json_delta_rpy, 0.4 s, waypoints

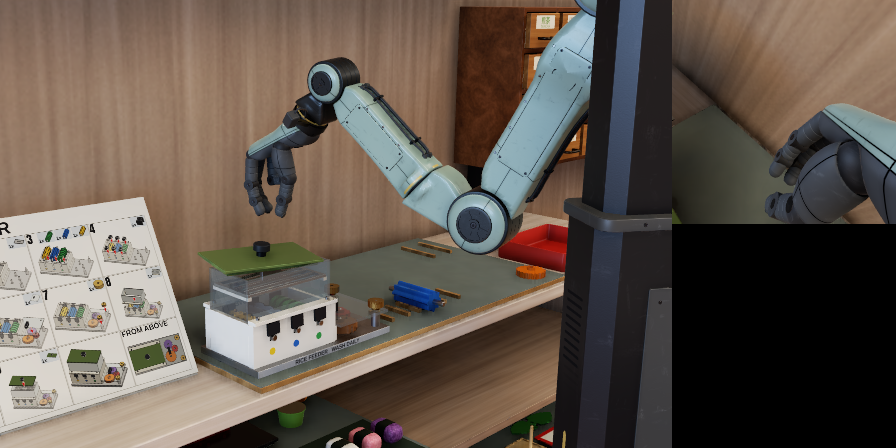R 450 444 223, 0 0 -100, 75 66 0, 19, tips 19 37 149, 31 74 151, 8 77 150, -13 48 79. Base. Camera -1117 628 579, 95 -18 -24, -19 -98 1

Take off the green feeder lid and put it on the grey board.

{"arm": {"position": {"x": -157.0, "y": 36.9, "z": 19.8}, "rotation": {"roll": -0.1, "pitch": 0.3, "yaw": -10.0}, "grip": 0.38, "thumb": {"thumb_x": -0.1, "thumb_y": -12.5, "thumb_z": -0.1}, "index": {"index_x": -0.1, "index_y": 14.1, "index_z": -1.1}, "middle": {"middle_x": 0.0, "middle_y": 10.7, "middle_z": 0.1}, "ring": {"ring_x": 0.0, "ring_y": 0.2, "ring_z": 0.6}}, "base": {"forward": -0.1, "left": 0.0, "turn_left": 0.0}}
